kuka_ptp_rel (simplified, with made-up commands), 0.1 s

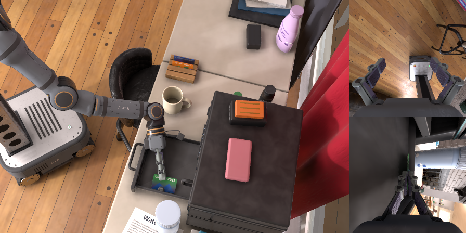R joints 16 35 43 -32 -76 29, 343 -726 50, -33 -85 -42, -32 -32 89, 1. L joints 49 0 48 0 -97 0, 641 216 130, 0 0 -100, 0 -100 0, 106. Torso joints 738. Camera 122 -1111 1499, 24 35 -91, 85 -52 2

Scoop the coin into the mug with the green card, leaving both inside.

R: PTP_REL {A1 0.21, A2 0.11, A3 -0.25, A4 0.26, A5 0.11, A6 -0.25}
R: GRIP(0.0)
